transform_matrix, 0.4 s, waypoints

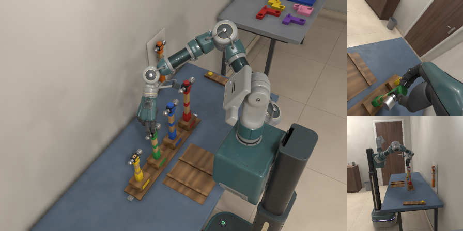R 456 -10 267, 0 3 -100, -39 92 3, 19, tips 15 30 124, 24 64 125, 6 65 125, -10 43 56, -22 41 51. Base. Camera -132 639 1304, 40 -54 -74, -83 -55 -4
matrix: -0.919 -0.395 -0.005 0.456 -0.395 0.918 0.032 -0.010 -0.008 0.031 -0.999 0.267; gripper: 0.019; thumb: 0.015 0.030 0.124; index: 0.024 0.064 0.125; middle: 0.006 0.065 0.125; ring: -0.010 0.043 0.056; little: -0.022 0.041 0.051
base: 0.000 0.000 0.000

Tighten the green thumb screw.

matrix: -0.966 0.259 0.027 0.456 0.260 0.965 0.035 -0.010 -0.017 0.041 -0.999 0.267; gripper: 0.004; thumb: 0.016 0.042 0.121; index: 0.023 0.058 0.123; middle: 0.006 0.058 0.123; ring: -0.010 0.041 0.057; little: -0.021 0.041 0.051
base: 0.000 -0.001 0.000
